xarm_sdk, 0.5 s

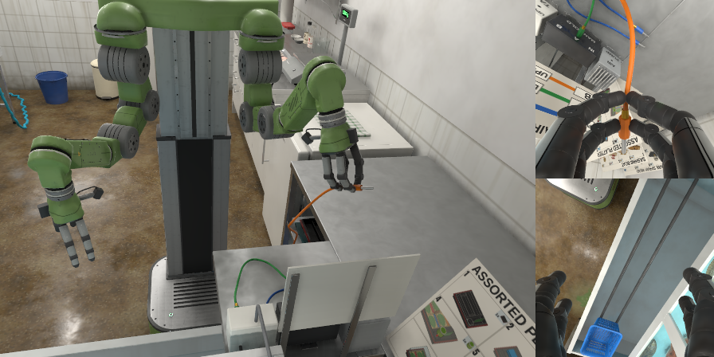R 443 -328 982, 0 0 -100, 90 44 0, 126, tips 18 -74 147, 18 74 147, -18 74 147, -18 -74 147. L 561 324 1197, 33 28 -90, -65 76 0, 0, tips 18 8 145, 18 -6 145, -18 -11 146, -18 12 146. Base. Camera 1242 -55 1694, -80 22 -55, 21 97 8
right.set_servo_cartesian([442.8, -328.2, 981.6, -179.8, -0.2, 116.3])
right.set_gripper_position(850)
right.move_thumb(18.4, -73.9, 146.7)
right.move_index(18.4, 73.7, 146.7)
right.move_middle(-18.4, 73.7, 146.7)
right.move_ring(-18.4, -73.7, 146.7)
left.set_servo_cartesian([560.7, 323.9, 1196.9, 180.0, 25.3, -139.6])
left.set_gripper_position(0)
left.move_thumb(18.3, 8.1, 145.3)
left.move_index(18.4, -6.2, 145.1)
left.move_middle(-18.4, -11.0, 145.5)
left.move_ring(-18.4, 12.1, 145.7)
base.move(0.0, 0.0, 0.0)

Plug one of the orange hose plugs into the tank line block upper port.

right.set_servo_cartesian([442.7, -327.8, 981.1, -179.8, -0.3, 116.3])
right.move_index(18.4, 73.6, 146.7)
right.move_middle(-18.4, 73.6, 146.7)
right.move_ring(-18.4, -73.6, 146.7)
left.set_servo_cartesian([559.0, 381.7, 1255.5, 179.9, 28.3, -135.4])
left.move_thumb(18.4, -24.5, 121.7)
left.move_index(18.4, 37.4, 107.8)
left.move_middle(-18.4, 35.3, 108.9)
left.move_ring(-18.4, -35.6, 108.8)
